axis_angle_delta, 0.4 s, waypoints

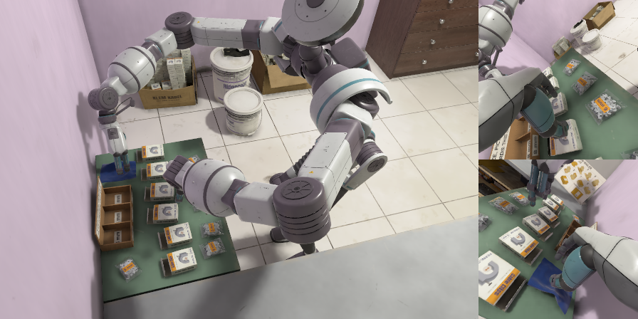R 795 -106 865, 2 -1 -100, 0 100 -1, 40, tips 21 28 153, 30 88 155, 6 88 154. L 631 90 884, 16 -2 -99, 6 100 -1, 45, tips 22 -14 151, 21 -104 154, 9 -54 93. Base. Camera 724 993 2036, -23 -63 -74, -95 31 3

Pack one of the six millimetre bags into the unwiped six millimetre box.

right position: -7.6 8.0 1.0; rotation: -0.04 -0.69 -0.72 10.3; gripper: 7.4; thumb: 0.0 -1.9 0.0; index: 0.0 1.8 0.0; middle: 0.0 1.8 0.0
left position: -7.7 2.9 0.0; rotation: 0.08 0.90 0.42 9.5; gripper: 4.1; thumb: 0.0 -0.3 0.2; index: 0.0 0.5 -0.1; middle: -0.1 0.0 -0.1
base: 0.0 0.0 0.0
